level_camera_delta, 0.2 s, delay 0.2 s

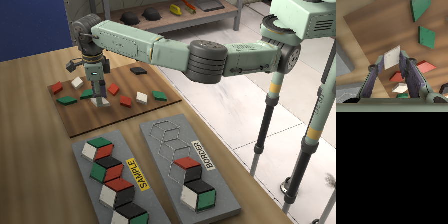R -230 651 877, 0 100 0, -14 0 99, 37. Camera 712, 0 63 78, 100 0 0

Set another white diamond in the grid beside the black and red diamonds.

R550462439503519500463
